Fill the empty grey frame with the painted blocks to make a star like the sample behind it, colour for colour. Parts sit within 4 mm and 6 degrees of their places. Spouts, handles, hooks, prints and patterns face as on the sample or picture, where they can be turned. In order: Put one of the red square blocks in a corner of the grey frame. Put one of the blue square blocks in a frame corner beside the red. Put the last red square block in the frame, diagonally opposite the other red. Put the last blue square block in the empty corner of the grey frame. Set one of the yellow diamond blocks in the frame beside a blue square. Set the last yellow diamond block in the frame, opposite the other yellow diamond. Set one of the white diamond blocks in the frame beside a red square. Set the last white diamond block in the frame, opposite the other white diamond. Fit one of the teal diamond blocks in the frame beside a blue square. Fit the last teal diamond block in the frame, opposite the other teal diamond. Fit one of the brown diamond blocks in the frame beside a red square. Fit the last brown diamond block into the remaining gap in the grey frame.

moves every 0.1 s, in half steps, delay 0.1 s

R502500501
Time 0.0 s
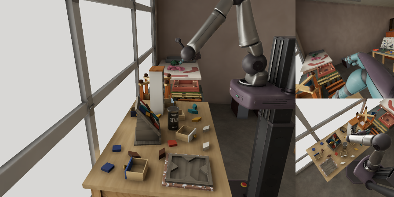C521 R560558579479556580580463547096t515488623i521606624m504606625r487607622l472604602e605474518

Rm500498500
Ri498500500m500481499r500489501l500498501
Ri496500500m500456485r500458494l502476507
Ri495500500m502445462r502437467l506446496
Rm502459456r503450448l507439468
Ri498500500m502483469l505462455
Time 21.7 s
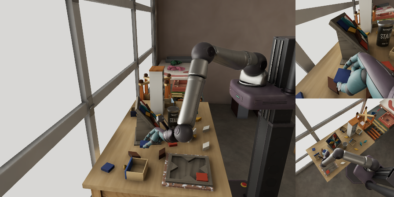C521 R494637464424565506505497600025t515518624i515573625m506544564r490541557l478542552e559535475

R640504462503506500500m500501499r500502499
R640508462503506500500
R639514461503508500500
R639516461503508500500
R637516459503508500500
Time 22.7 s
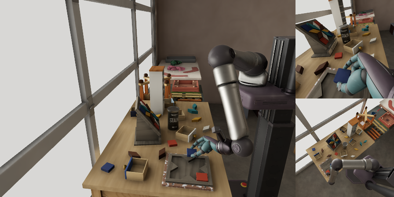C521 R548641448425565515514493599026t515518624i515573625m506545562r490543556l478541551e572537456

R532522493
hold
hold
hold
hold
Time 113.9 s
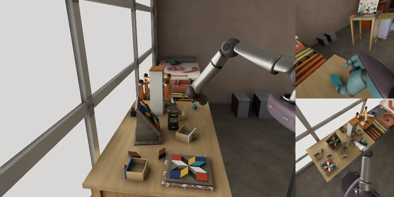C521 R583640598486569571598500520036t515512624i515582625m506543574r490540566l479539559e605536519

hold
R500498500
hold
hold
R498516509t500505500i500495500
R495532522
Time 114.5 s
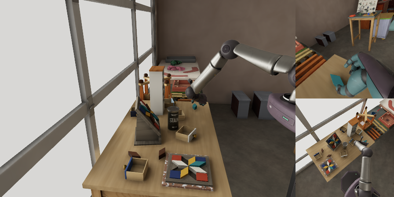C521 R583641599487570571598500518036t515512624i515582625m506543574r490540566l479539559e605539520

R491546532i500495500
R491546535t500504500i500495500
R494538529t500504500i500495500
R496528520i500495500
Rt500504500i500495500
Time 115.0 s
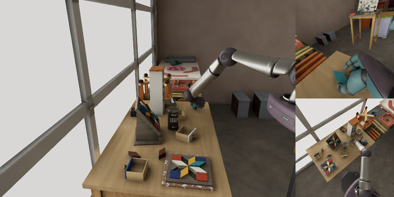C521 R582648605487570571598500518026t515518624i515574625m506543574r490540566l479539559e604549521

R502506504t500504500i500495500
R502500501t500504500i500495500
Rt500504500i500495500
Rt500504500i500495500
Rt500501500i500498500
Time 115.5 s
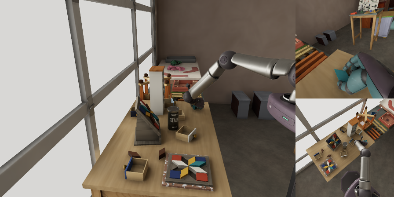C521 R581650606487570571598500518017t515523624i515568626m506543574r490540566l479539559e604552521

Rt501505499i501494498m500500499r500500499l500500499
Rt501509498i502490497m500500497r500500497l500500497
R501498496t501511498i502489497l501500497
Rm500500497r500500497
Rt501512497i501489497m500500497r500500497l501501498
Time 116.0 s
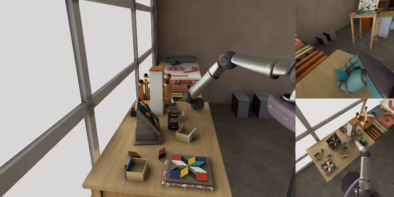C521 R581651606487570571598500518016t515524624i516566625m506543572r490540564l479539557e604553521

R501498496m500500497l501500498
Rm500500497r500500497l500500498
Rm500500497l500500498
Rm500500497r500501497l500500498
R501494498
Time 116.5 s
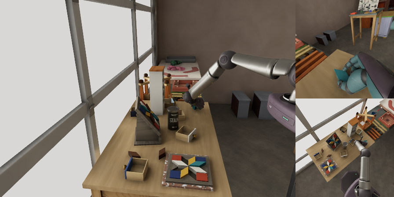C521 R581651606487570571598500518015t515524624i515566625m506544567r490540560l479540554e604552521

R501488498m500500497r500501498l500501498
R501474496502498501500
R502460488502494501500m500501498r500501498
R498448472502486501500
R493444447503476500500
